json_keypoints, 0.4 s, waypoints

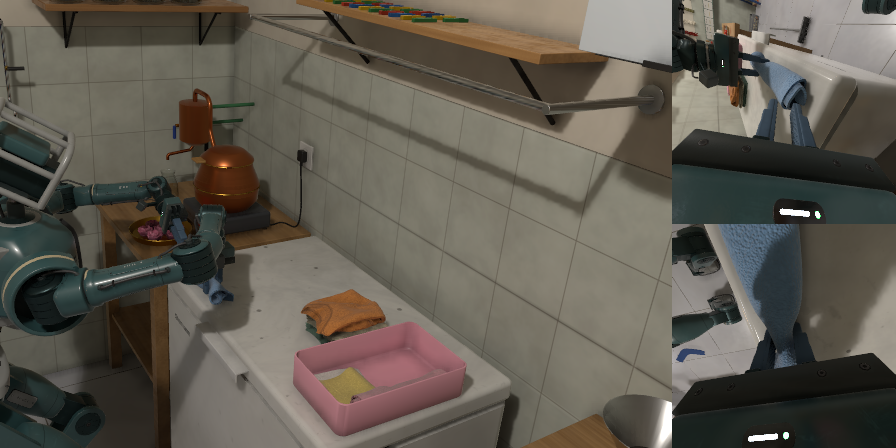R 480 -73 18, 0 1 -100, 100 2 0, 23. L 479 152 66, 1 -89 -45, -1 45 -89, 19. Base. Camera -165 -1620 927, 51 77 -39, 85 -53 8
{"right": {"points": [479.7, -73.9, 138.4, 458.3, -73.7, 18.3, 501.7, -72.6, 18.5]}, "left": {"points": [478.1, 258.6, 120.3, 478.9, 160.4, 48.5, 479.5, 142.7, 83.6]}, "base": [0.0, 0.0, 0.000]}

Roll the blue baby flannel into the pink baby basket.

{"right": {"points": [479.4, -74.1, 138.0, 459.2, -73.7, 17.9, 500.7, -72.7, 18.1]}, "left": {"points": [478.9, 244.7, 145.8, 474.9, 155.8, 62.1, 485.8, 131.8, 99.7]}, "base": [0.0, -0.1, 0.000]}
